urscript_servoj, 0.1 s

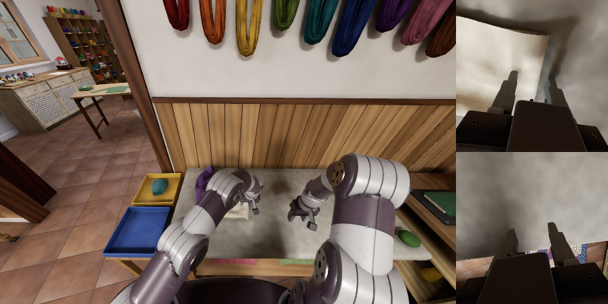R joints 22 12 30 110 6 24 -28, 386 -303 966, 8 1 -100, 0 -100 -1, 50. L joints -37 63 -1 76 -19 35 52, 517 -97 876, 21 6 -98, 0 -100 -6, 45. Torso joints 737. Base. Camera 39 9 1626, 78 0 -63, 0 -100 1
servoj([0.3866, 0.2098, 0.5168, 1.9206, 0.1059, 0.4227, -0.4827]) # right
rq_move(119) # right
servoj([-0.6500, 1.1017, -0.0162, 1.3286, -0.3249, 0.6118, 0.8994]) # left
rq_move(133) # left
set_torso([0.737])
set_base([0.000, 0.000, 0.0000])

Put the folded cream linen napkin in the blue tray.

servoj([0.3846, 0.2092, 0.5163, 1.9210, 0.1042, 0.4234, -0.4793]) # right
servoj([-0.6447, 1.0998, -0.0122, 1.3340, -0.3389, 0.6135, 0.9043]) # left
rq_move(147) # left
set_base([0.000, 0.000, 0.0002])
